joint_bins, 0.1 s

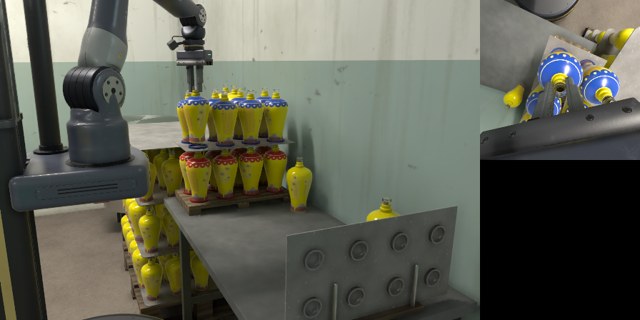R joints -40 23 87 0 70 1, 381 272 416, 0 -1 -100, -64 77 -1, 20. Torso joints 472. Base. Camera 25 -1059 504, 35 91 -23, 93 -36 -1

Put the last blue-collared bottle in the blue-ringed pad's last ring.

128 129 130 128 125 128 0 128 128 128 128
